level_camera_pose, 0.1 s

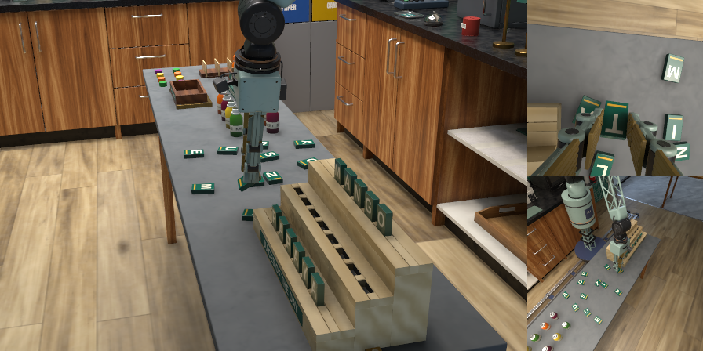R -39 535 1317, -9 98 18, -12 -19 97, 35. Camera 642, -1 39 92, 100 2 0
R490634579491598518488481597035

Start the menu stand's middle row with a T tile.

R491631574506598521482480596025
